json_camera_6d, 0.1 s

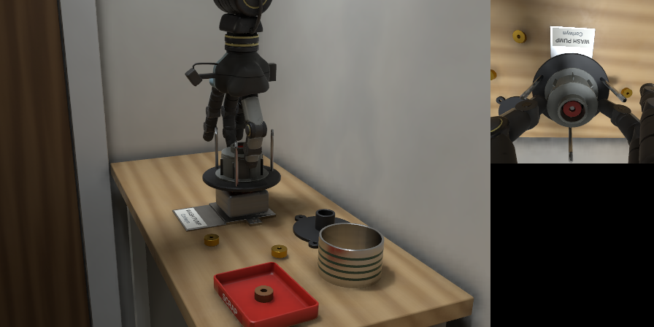R -8 -31 1007, -1 94 34, -37 -32 87, 74, tips 0 -49 175, 30 104 173, 0 48 178, -30 95 175. Camera 409, 0 -95 -31
{"arm": {"position": [-0.008, -0.031, 1.007], "rotation": [-0.930, 0.116, -0.348, -0.367, -0.320, 0.874], "gripper": 0.074, "thumb": [0.000, -0.049, 0.175], "index": [0.030, 0.104, 0.173], "middle": [0.000, 0.048, 0.178], "ring": [-0.030, 0.095, 0.175]}}

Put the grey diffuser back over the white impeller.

{"arm": {"position": [-0.008, -0.030, 1.007], "rotation": [-0.930, 0.115, -0.348, -0.367, -0.324, 0.872], "gripper": 0.077, "thumb": [0.000, -0.052, 0.175], "index": [0.030, 0.106, 0.172], "middle": [0.000, 0.050, 0.178], "ring": [-0.030, 0.099, 0.173]}}
